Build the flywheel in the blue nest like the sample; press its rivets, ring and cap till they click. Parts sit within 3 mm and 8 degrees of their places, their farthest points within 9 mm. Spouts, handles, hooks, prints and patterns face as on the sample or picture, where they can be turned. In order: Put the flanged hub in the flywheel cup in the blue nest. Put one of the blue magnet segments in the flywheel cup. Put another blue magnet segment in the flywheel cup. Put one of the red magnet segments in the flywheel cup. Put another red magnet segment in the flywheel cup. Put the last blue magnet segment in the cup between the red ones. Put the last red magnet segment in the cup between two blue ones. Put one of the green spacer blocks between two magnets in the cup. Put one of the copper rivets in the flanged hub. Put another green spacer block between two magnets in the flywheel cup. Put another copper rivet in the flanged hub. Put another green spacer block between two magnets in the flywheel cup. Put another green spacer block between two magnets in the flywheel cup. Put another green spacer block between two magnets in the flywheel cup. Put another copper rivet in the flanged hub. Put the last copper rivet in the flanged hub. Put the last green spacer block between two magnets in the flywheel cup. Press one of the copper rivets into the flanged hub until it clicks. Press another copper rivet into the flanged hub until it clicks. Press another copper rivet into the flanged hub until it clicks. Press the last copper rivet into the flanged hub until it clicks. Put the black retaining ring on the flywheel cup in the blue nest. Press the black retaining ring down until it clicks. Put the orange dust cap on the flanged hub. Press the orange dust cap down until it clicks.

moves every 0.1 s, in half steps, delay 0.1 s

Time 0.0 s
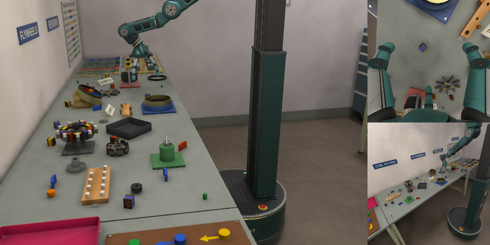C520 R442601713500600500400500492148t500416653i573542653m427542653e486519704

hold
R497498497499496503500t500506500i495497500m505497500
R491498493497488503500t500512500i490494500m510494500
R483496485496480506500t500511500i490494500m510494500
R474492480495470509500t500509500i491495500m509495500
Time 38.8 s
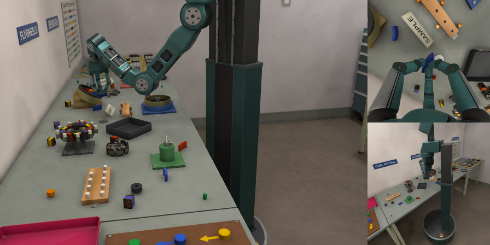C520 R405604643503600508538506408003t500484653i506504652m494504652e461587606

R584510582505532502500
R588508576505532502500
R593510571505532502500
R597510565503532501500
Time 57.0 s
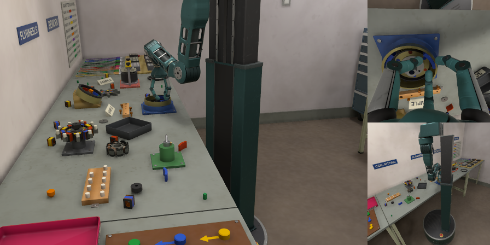C520 R473618662505599486463489408031t500477653i521512652m480512652e502576603

R510496487505500496500
R507502491503498497500
R504510494
R503516497
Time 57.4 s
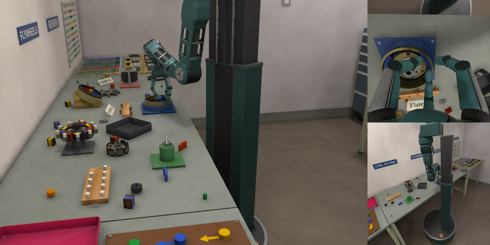C520 R474617660508599489464492407030t500477653i521512652m480512652e503576601

R502516499
R502512499
R500510500
Rm499501501
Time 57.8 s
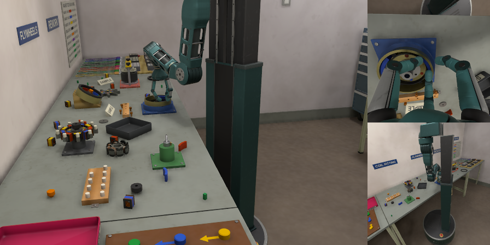C520 R475619660509599489464492407030t500477653i521512652m480511652e504576600

Rt500499500
hold
R499504498
hold
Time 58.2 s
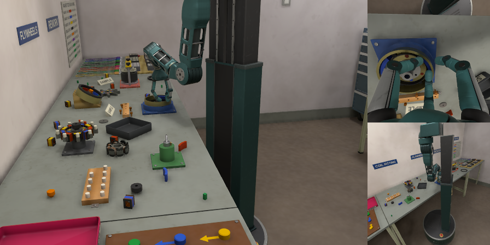C520 R475620660509599489464493407030t500477652i521512652m480511652e504576600

R495494498500500500500t500500501i499500500
R486476497500498500500t500514494i482489491m518489491
R460468497501490502500t500529483i465480475m535480474
R423478491500480504500t500534477i461477465m540477463
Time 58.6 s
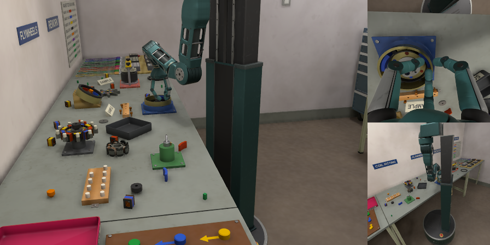C520 R473617660509599489465493407010t500485649i511506648m489506648e503576601

R401492486500474506500t500488506i512507507m488507507
R428498489502482504500
Rm488507507
hold
